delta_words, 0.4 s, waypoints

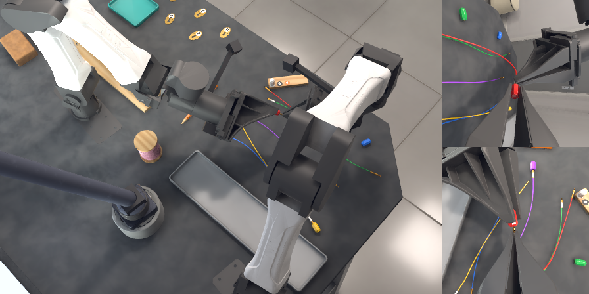R 44 952 551, -57 81 16, 30 2 95, 2. L 12 949 562, 89 37 -27, 20 -85 -49, 11. Camera 1073, -8 89 45, 100 9 0

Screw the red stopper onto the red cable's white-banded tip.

R down 1 tipaway 0 close 2 L down 1 near 1 open 26
